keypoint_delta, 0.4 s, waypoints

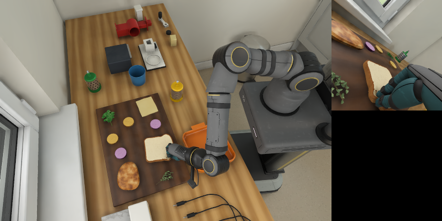R 16 768 283, -23 96 18, -77 -29 57, 0, tips 12 30 106, 19 40 105, 3 40 106. Base. Camera 800, 0 85 53, 100 0 0

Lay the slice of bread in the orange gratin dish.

R471345522t502514496i499493497m500496498
